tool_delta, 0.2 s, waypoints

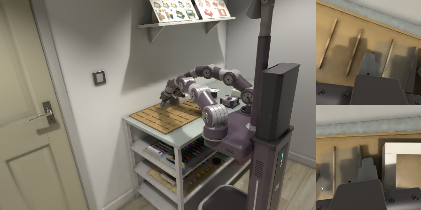R 63 614 1631, -39 86 34, 66 1 75, 0. L -15 613 1540, -39 86 34, 66 0 75, 0. Base. Camera 1445, -3 37 93, 100 8 0

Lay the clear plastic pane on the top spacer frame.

R498498502 L499502502 B500500500
